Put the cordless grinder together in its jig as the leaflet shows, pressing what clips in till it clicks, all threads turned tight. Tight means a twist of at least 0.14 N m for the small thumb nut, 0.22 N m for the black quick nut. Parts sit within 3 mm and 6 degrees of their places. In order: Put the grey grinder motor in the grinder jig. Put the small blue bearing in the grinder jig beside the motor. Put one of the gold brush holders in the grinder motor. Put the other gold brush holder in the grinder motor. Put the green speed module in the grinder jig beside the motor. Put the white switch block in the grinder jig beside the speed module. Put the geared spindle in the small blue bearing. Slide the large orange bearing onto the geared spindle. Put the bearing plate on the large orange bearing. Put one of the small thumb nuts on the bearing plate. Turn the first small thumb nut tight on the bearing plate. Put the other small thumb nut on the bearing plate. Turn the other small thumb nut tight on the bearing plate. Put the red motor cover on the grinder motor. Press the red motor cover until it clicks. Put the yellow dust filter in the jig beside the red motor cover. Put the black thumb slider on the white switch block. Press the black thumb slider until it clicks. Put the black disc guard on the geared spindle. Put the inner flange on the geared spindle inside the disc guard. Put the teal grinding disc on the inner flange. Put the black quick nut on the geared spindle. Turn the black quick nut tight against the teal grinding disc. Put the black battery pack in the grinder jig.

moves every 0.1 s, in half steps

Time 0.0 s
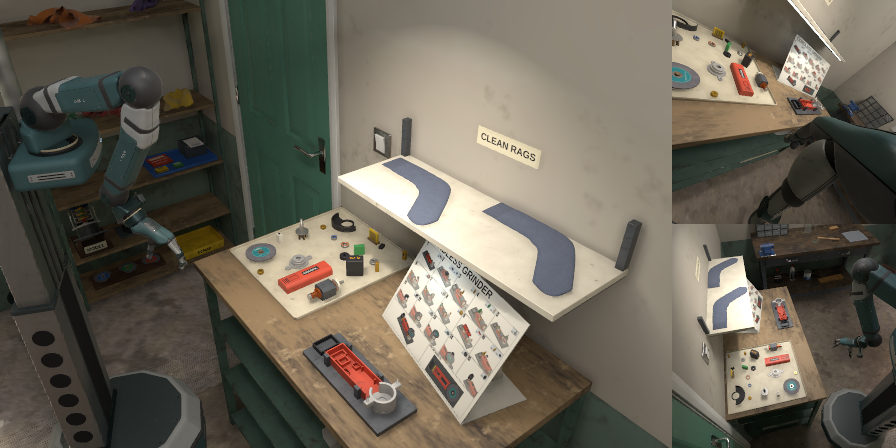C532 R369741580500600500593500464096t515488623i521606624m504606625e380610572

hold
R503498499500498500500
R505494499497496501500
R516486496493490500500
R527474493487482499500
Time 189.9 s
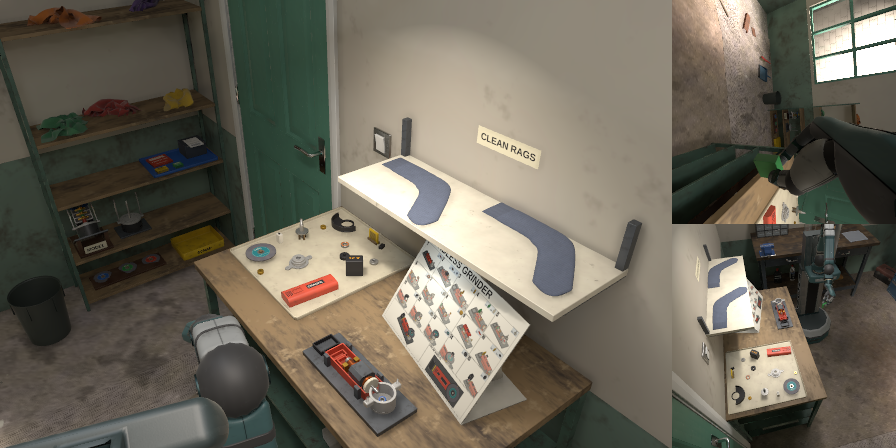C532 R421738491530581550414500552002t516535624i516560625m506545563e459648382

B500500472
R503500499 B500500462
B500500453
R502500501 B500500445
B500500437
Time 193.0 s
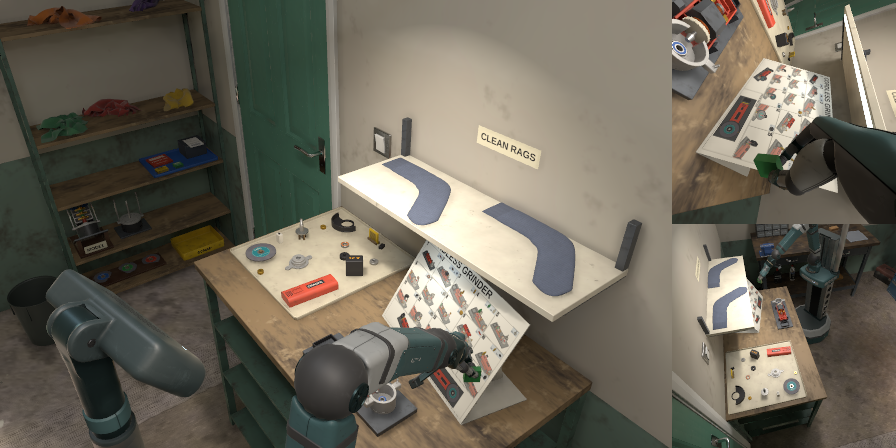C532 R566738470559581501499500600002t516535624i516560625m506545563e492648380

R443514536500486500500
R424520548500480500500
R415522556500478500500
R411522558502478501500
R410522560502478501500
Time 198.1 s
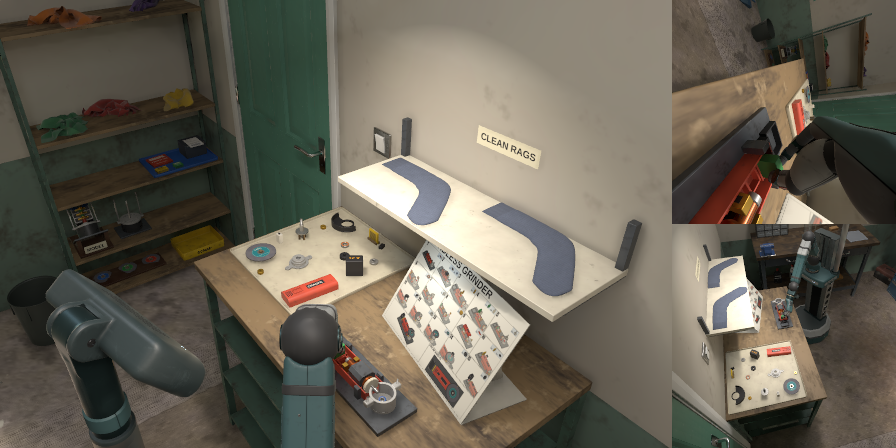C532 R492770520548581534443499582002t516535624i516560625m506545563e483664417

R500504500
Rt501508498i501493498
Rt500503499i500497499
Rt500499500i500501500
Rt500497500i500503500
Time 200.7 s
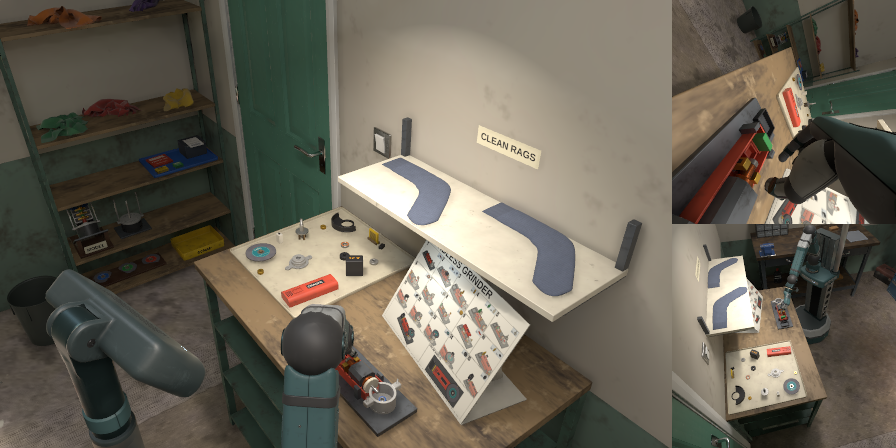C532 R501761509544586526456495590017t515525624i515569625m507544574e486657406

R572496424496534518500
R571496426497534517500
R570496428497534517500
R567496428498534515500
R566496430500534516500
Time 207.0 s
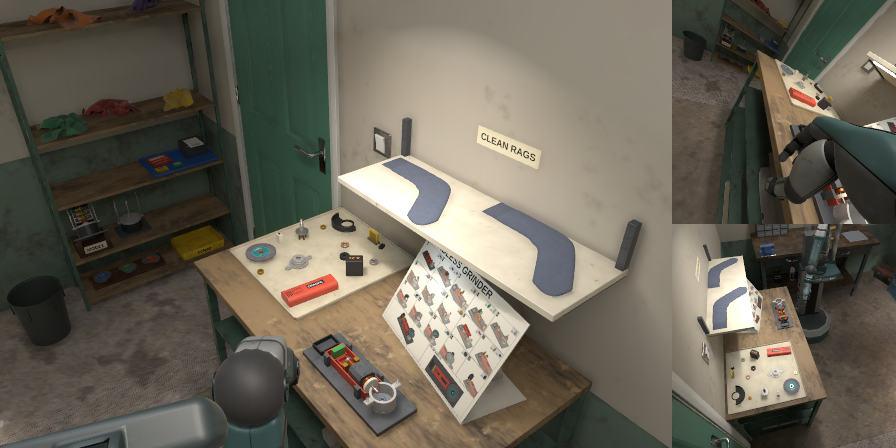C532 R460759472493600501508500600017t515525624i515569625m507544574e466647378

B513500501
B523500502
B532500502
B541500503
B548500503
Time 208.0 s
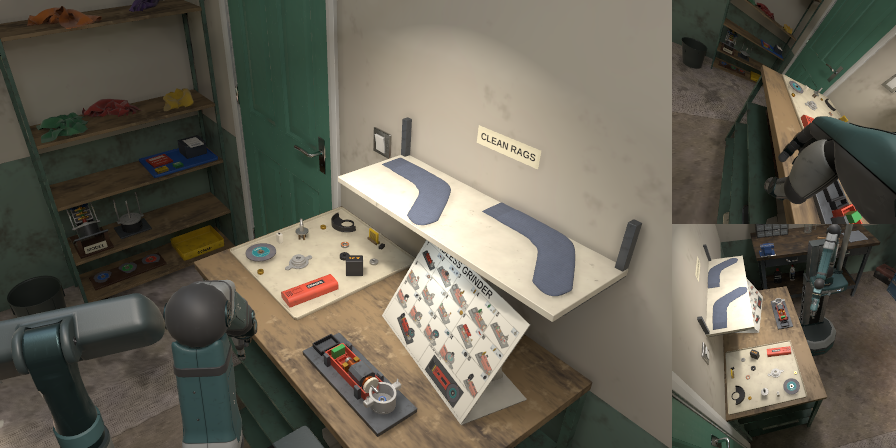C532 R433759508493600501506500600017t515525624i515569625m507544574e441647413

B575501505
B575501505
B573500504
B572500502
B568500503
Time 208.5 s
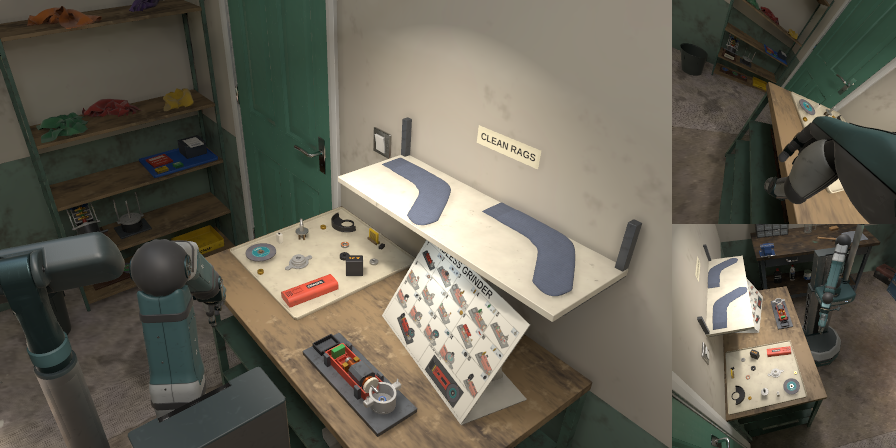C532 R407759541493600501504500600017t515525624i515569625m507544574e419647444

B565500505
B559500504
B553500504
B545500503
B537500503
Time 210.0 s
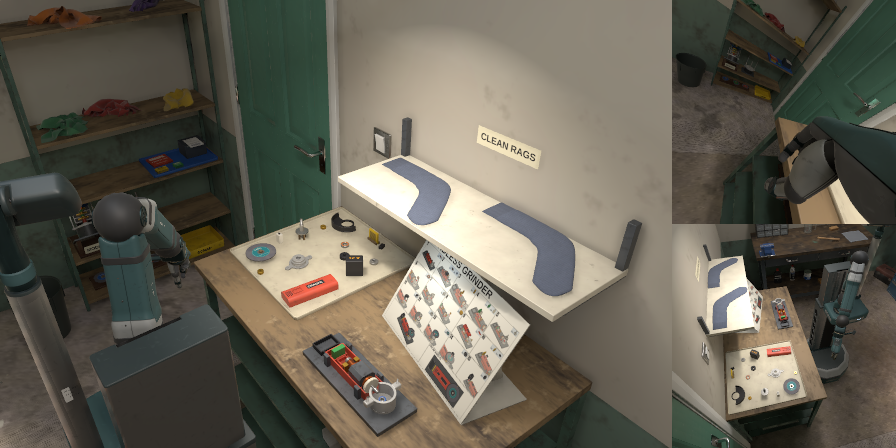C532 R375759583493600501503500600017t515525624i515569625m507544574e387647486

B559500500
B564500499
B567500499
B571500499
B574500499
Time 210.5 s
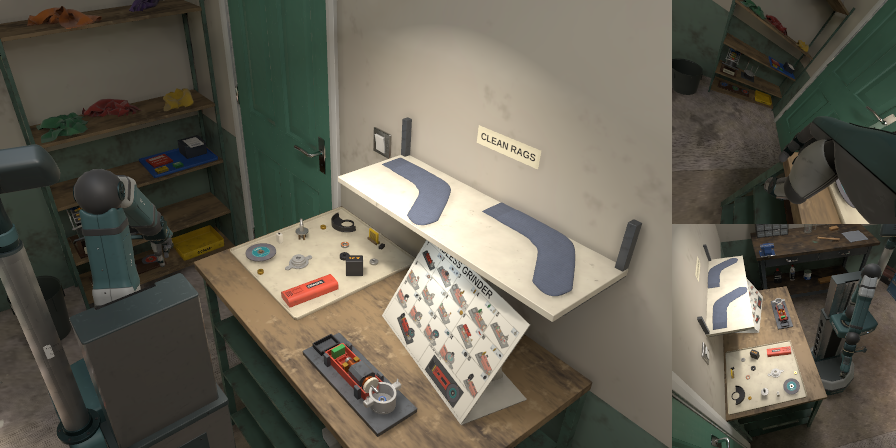C532 R355759610493600501503500600017t515525624i515569625m507544574e367647513

B575500498
B575500499
B574500499
B570500499
B567500498
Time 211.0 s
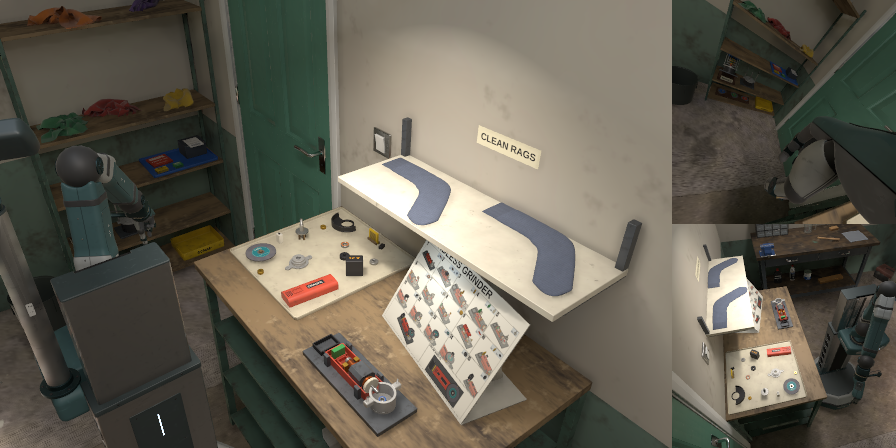C532 R333759640493600501503500600017t515525624i515569625m507544574e345647543

B562500499
B557500499
B550500499
B542500499
B533500500
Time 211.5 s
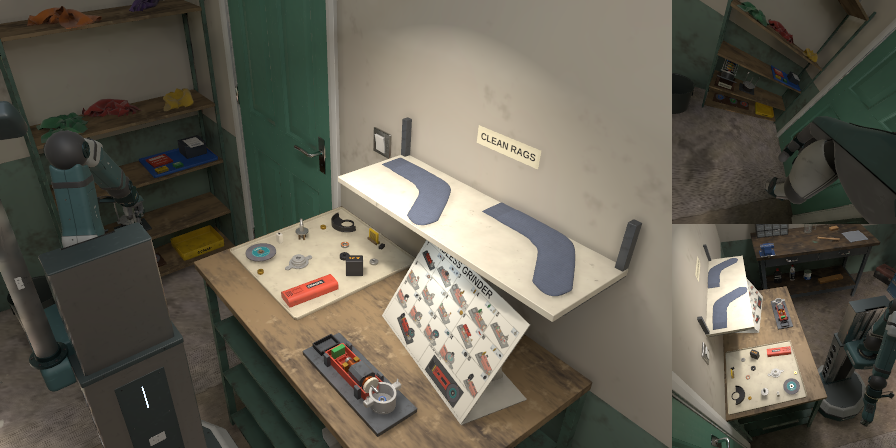C532 R318759662493600500504500600017t515525624i515569625m507544574e329647566

B524500500
B516500500
hold
hold
hold
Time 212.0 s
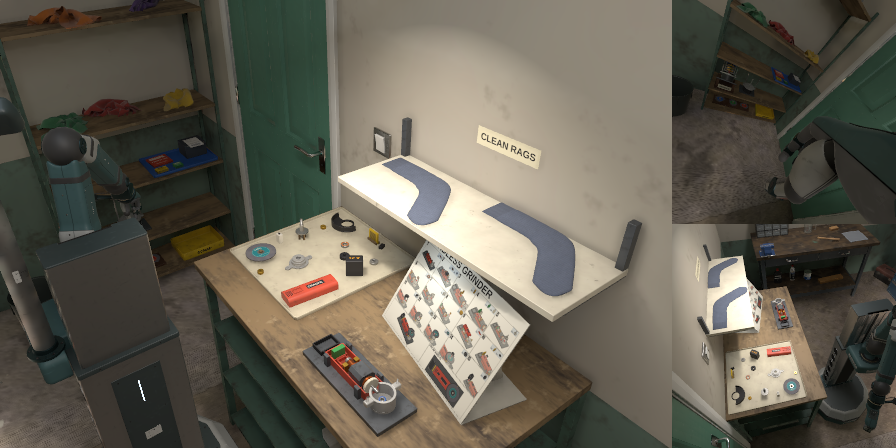C532 R315759666493600501504500600017t515525624i515569625m507544574e324647572

hold
hold
hold
hold
R507500500500502500500
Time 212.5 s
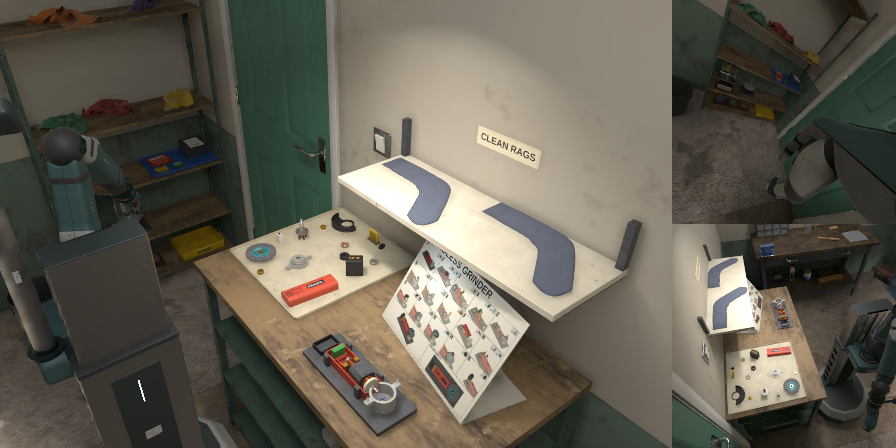C532 R315759666493600501504500600017t515525624i515569625m507544574e324647571

R519502500500506500500
R547504500500512500500
R574504501500520500500
R598506501500526500500
R609508501500528500500
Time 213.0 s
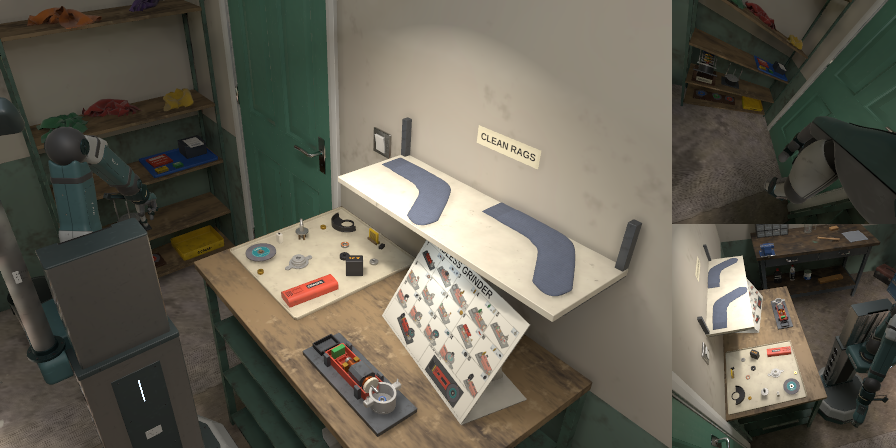C532 R330760666493600502519500598017t515525624i515569625m507544574e326647572

R617508501498528499500
R621508501498530499500
R622508499501530498500
R620508498501528498500
R620506498501526498500
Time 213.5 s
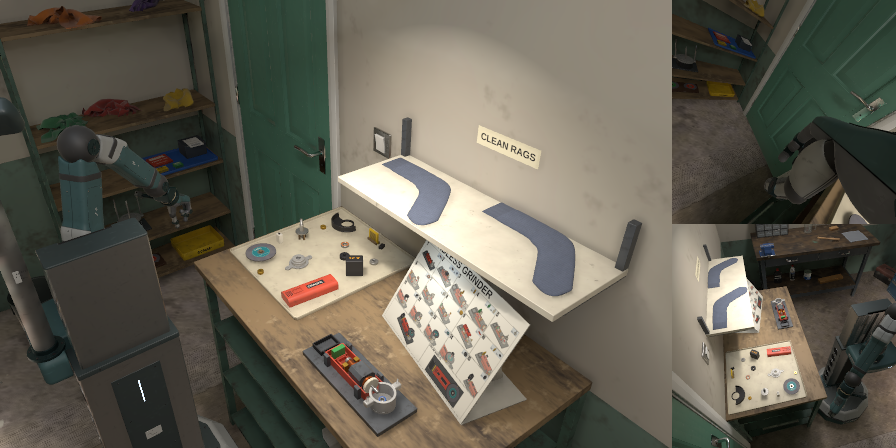C532 R359762666493600503543500590017t515525624i515569625m507544574e331648576

R620508498498526499500
R622508499500526500500
R620508498501524498500
R620508498501522498500
R621508497499522497500
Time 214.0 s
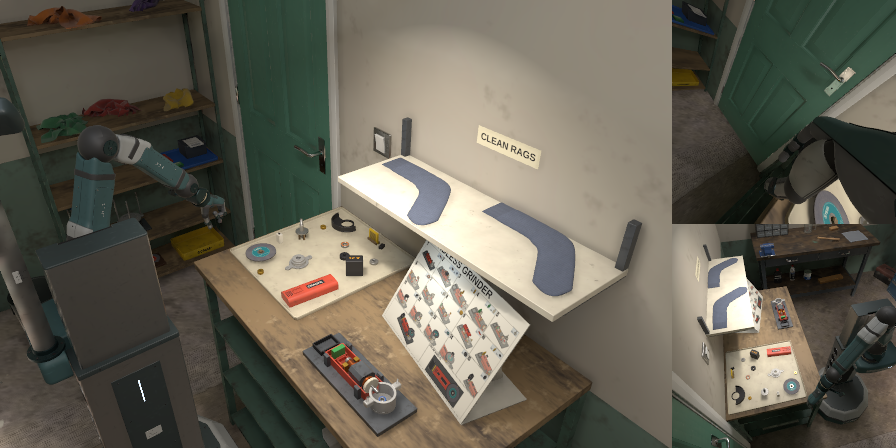C532 R388764666494600504561500579017t515525624i515569625m507544574e340651583

R619508497500522500500
R619508497500520500500
R619508497501518498500
R619508497501518498500
R619508497501518498500
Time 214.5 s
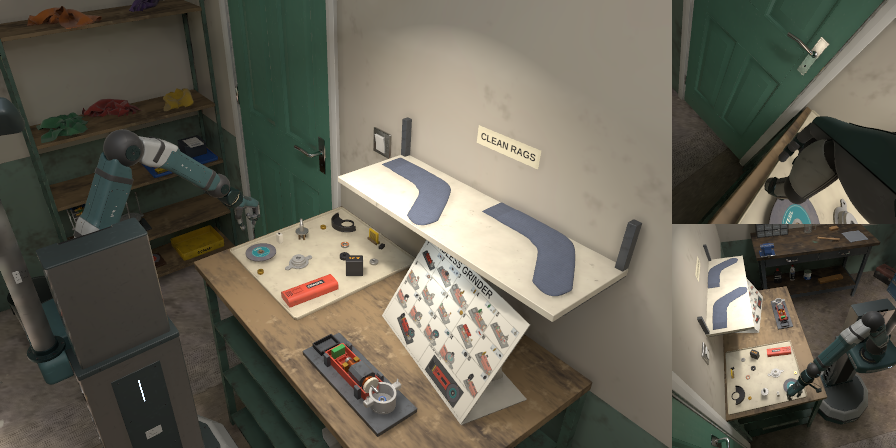C532 R417766666495600505574500567017t515525624i515569625m507544574e353657590

R616508498500516500500
R607506497500514500500
R593506498501512498500
R565504497501508498500
R536502498
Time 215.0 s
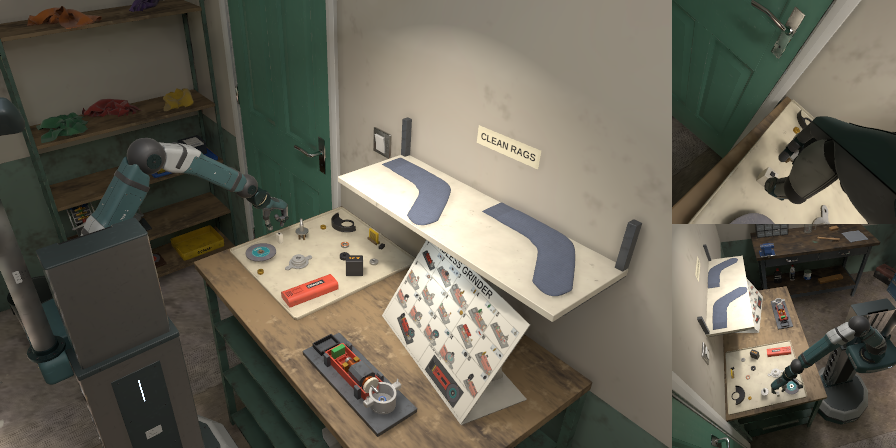C532 R439767666495600505580501559017t515525624i515569625m507544574e365666594

R515500498
hold
hold
hold
hold
R500500500500500500500
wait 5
R498502499500498500500
R498508499498496499500
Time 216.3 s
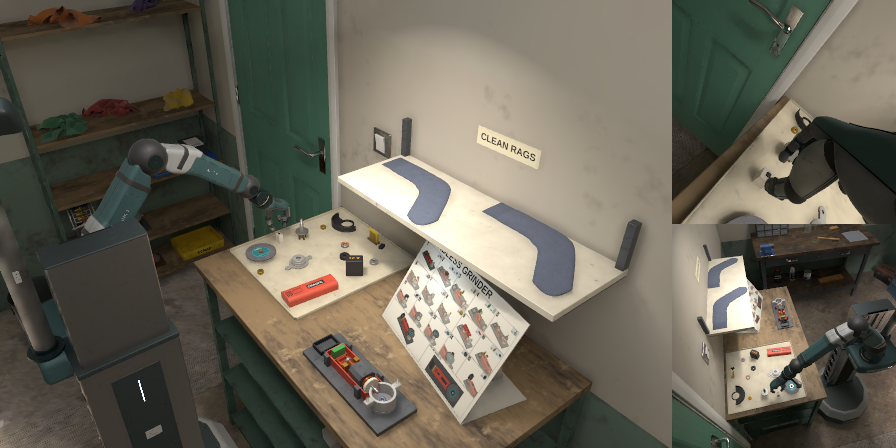C532 R440768666496600505580500560017t515525624i515569625m507544574e366666594

R497518501498492496500
R499528502496490495500
R500532500495492497500
R500532500
R500524500
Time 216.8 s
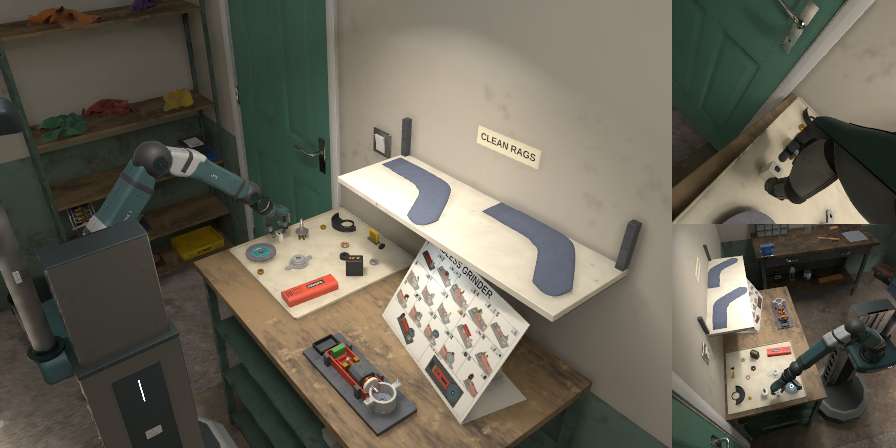C532 R440775666498600502577500564017t515525624i515569625m507544574e368669597

R498514499
R498506499
R500502500
hold
Rt500506500i500495500
hold
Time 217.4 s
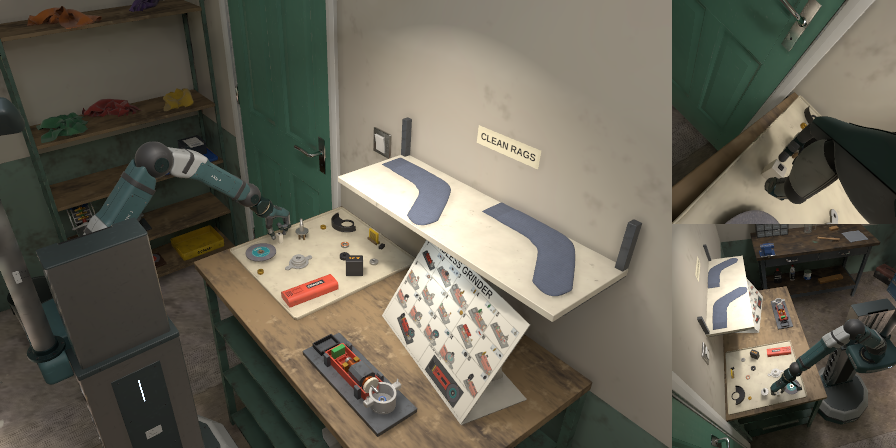C532 R440776666498600502577500564015t515526624i515568625m507544574e369670597

Ri500495500
Rt500504500i500495500
Rt500504500i501495500
Rt500504500i501495500
Rt500502500
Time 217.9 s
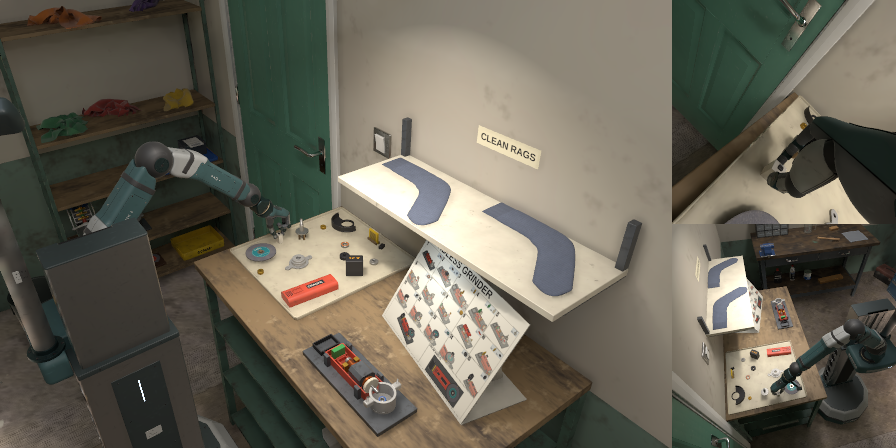C532 R440776666498600502577500564005t515532625i516561626m507544574e369670597

Rt500503499i500496499m500500499
Rt501507497i501492497m500500497
Rt501508497
Rt500509498i501492498m500500497
Ri501492498m500500497
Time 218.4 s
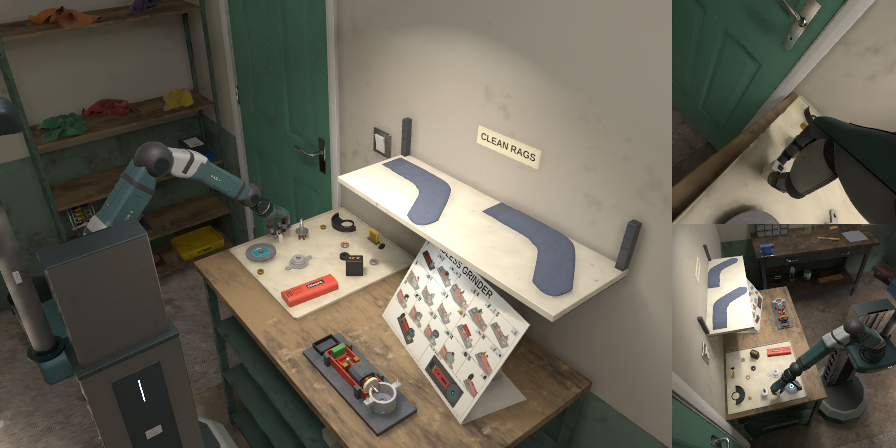C532 R440776666498600502577500564004t515533624i516560626m507544571e369670597

R500496500m500500497
R500488500t501508498m500500497
R498474492
R494456480501502498500m500500497
R489454453500506500500
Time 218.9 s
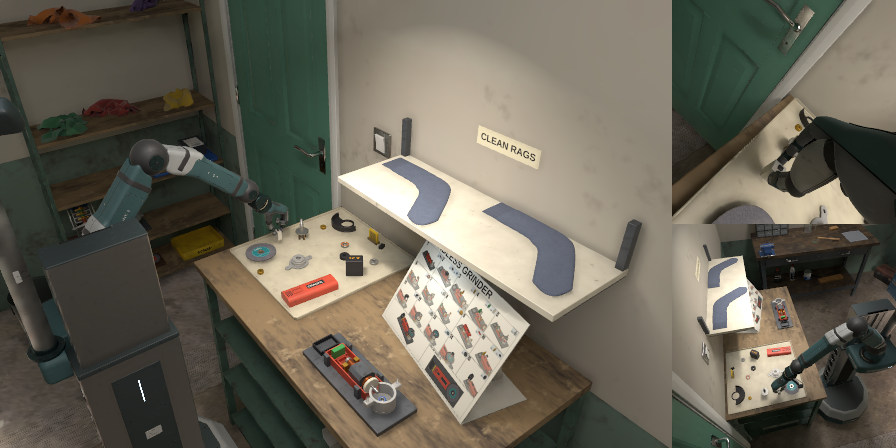C532 R439770663499600502577499563004t515533624i516560626m507544567e367667595

R480468422502512501500
R475486398501516503500m500500497
R472496387501518503500
R472500385501520503500
R473500383502520501500
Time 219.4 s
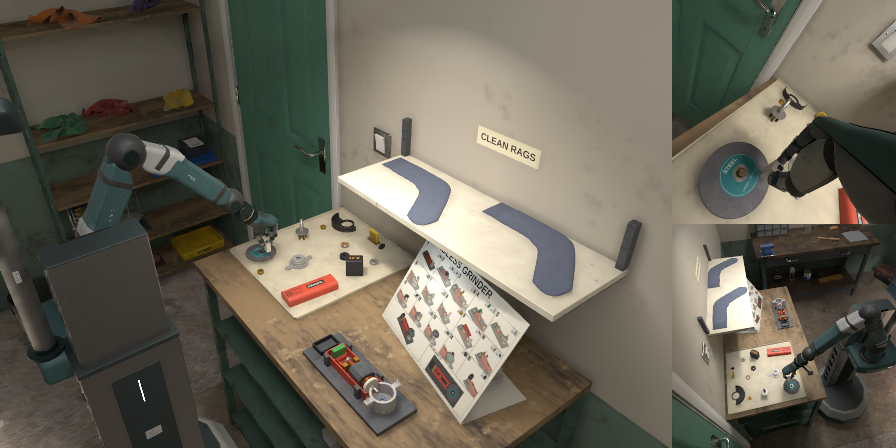C532 R432767637498600504586500551004t515533624i516560626m507544564e358656581

R475500387502522501500
R477500395501520503500
R483500417501516503500
R491500445499510502500
R496500472499506502500
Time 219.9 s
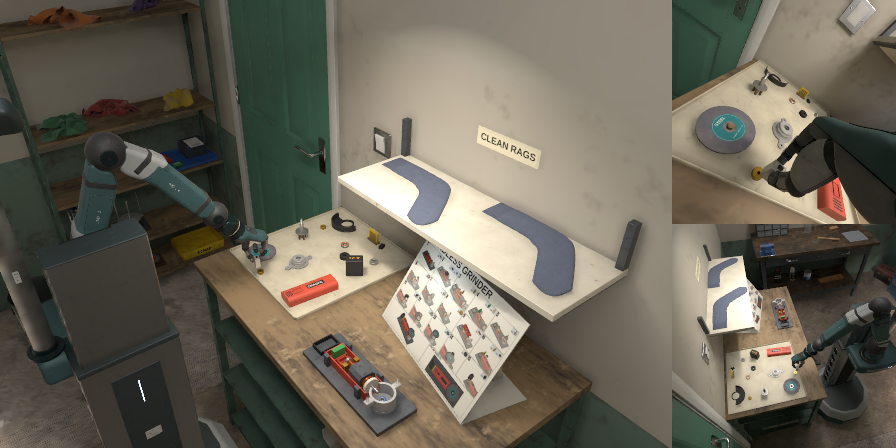C532 R427767618498600506592500539004t515533624i516560626m507544563e350651571

R500502488
hold
hold
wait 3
R501500498
hold
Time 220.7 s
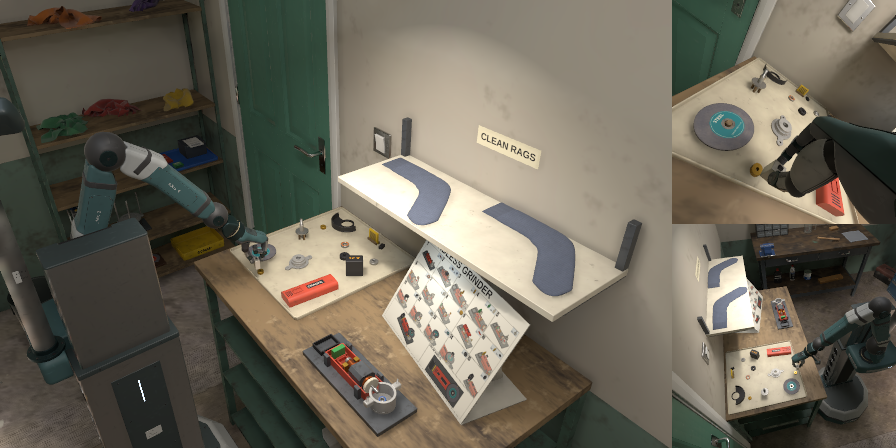C532 R427767616497600506592501538004t515533624i516560626m507544563e350651571

hold
hold
B503500495
B513500481
B526499462
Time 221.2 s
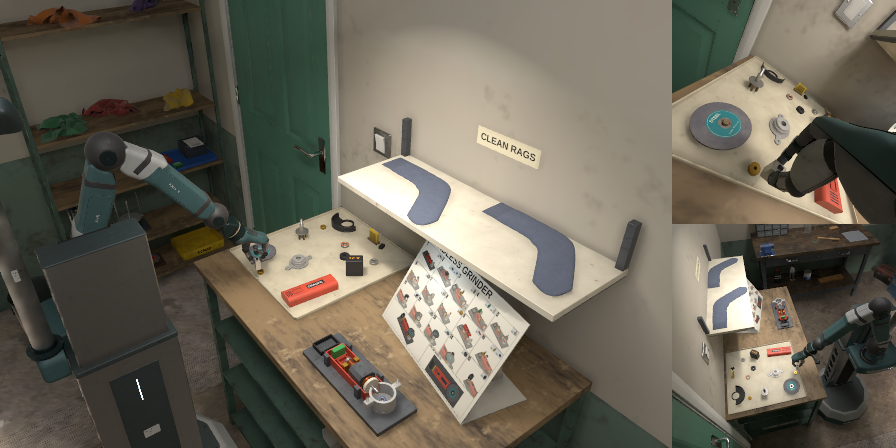C532 R428767615497600506593501535004t515533624i516560626m507544563e349651572

R497500501 B536498447
B539498441
Rt502509497m500501499 B536498447
B527499461
B514500482
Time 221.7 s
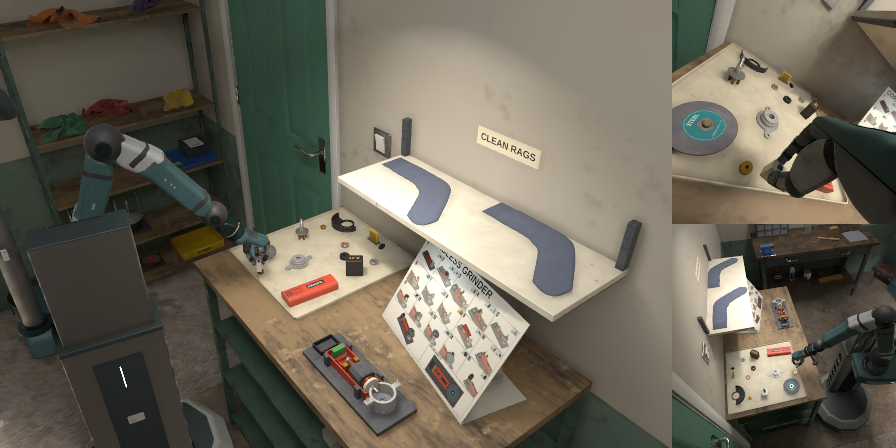C532 R429767613498600506598501519004t516533624i516560626m507545563e344651584

R500498500 B510500506
B518500528
B532501546
R498500508 B541502556
R499500502 B541502556
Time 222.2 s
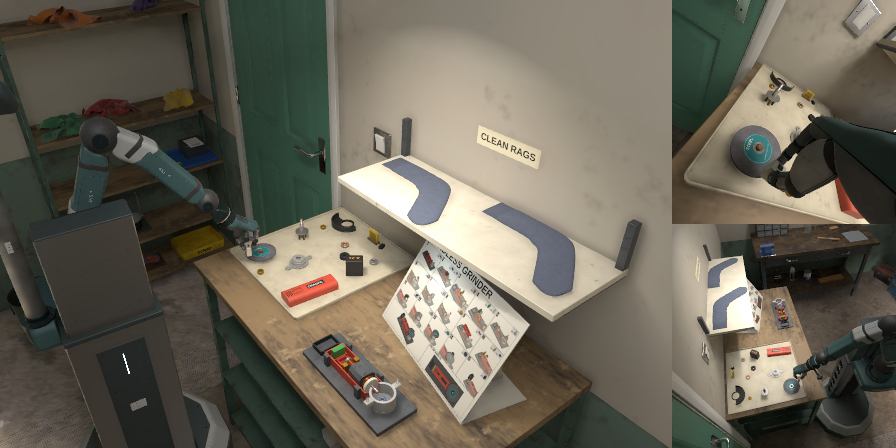C532 R418767634498600506596501529004t516533624i516560626m507545563e337651596

B533501544
B518501525
R502500497 B506500504
R503500495 B500500485
R501500498 B499500467
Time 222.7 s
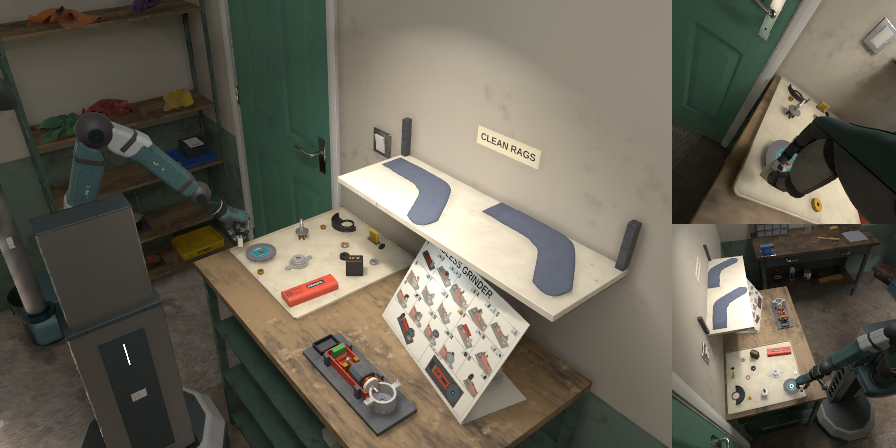C532 R409767648497600506593501536004t516533624i516560626m507545563e330651605

R499500502 B500500453
R502500501 B500500441
B500500432
B500500425
Rt500508498 B500500422
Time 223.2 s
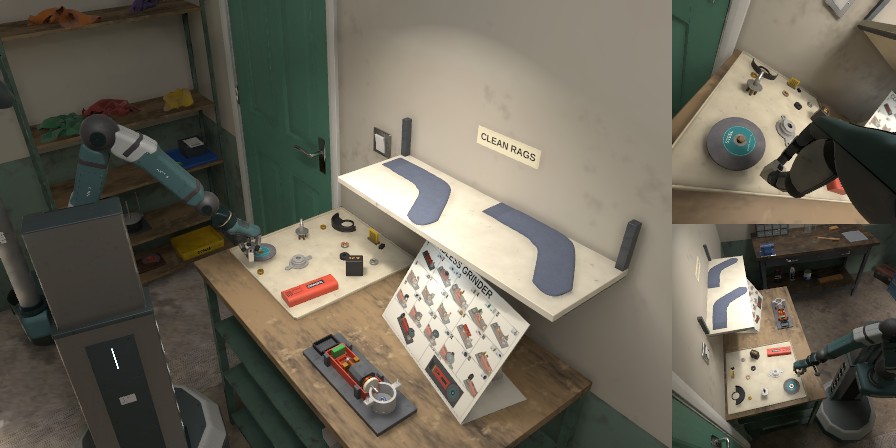C532 R422767624499600506599501513004t516533624i516560626m507545563e335651601

R498500499 B500500424
B500500428
B500500435
B500500445
B500500458
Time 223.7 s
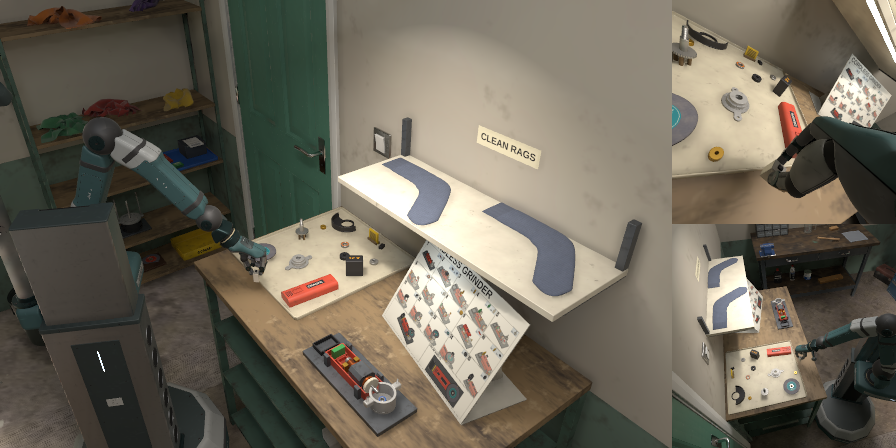C532 R429767598500600506599501490004t515533624i516560626m507545563e339651595

B500500473
R500498500 B500500488
R501498503
hold
R500500500
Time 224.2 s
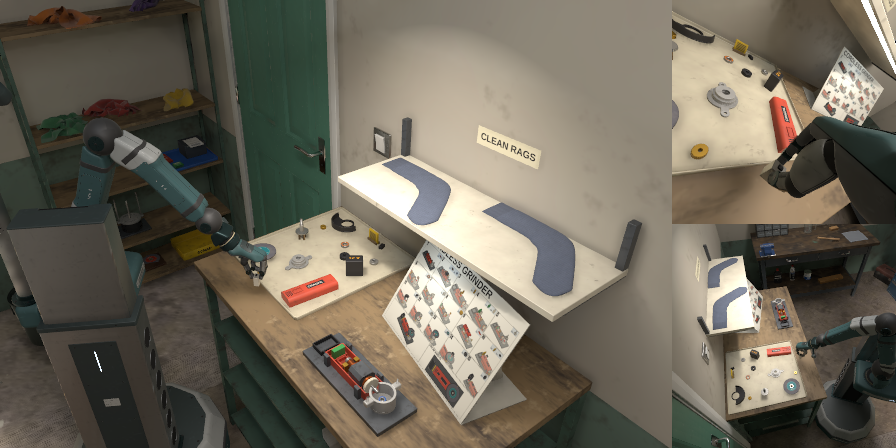C532 R430767594500600506599501486004t515533624i516560626m507545563e340651594

hold
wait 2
R502500492
R506500483498502499500
R516504458495504497500
R523510439493504496500
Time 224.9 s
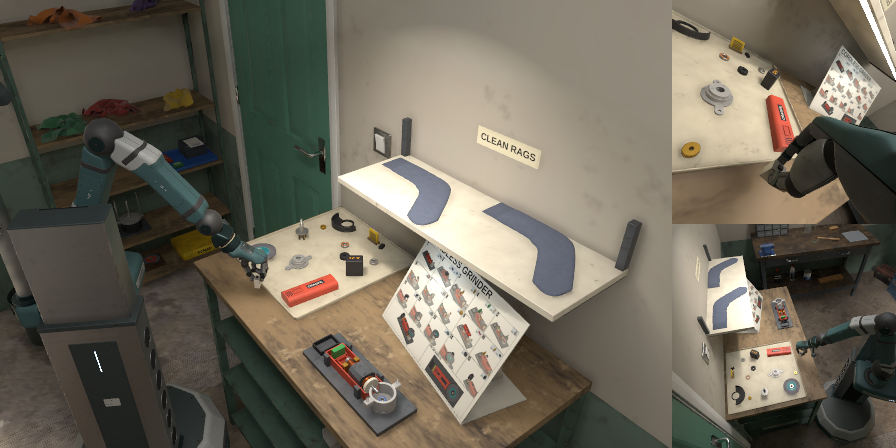C532 R431767590501600505599499485004t515533624i516560626m507545563e341651593

R520522440493504496500
R515532455495502497500
R507532476
R502522489498500499500
hold
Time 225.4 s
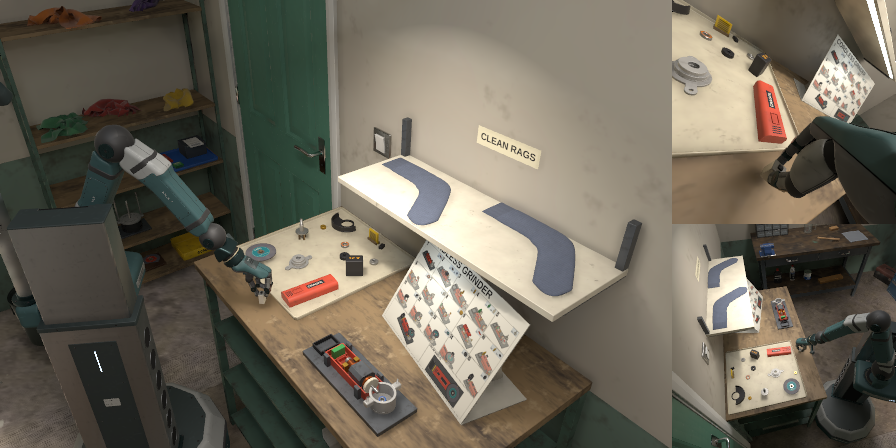C532 R435774581503600501599497483004t515533624i516560626m507545563e348654590

R498502499
hold
hold
R500504500
R500508500
R500514500502502501500
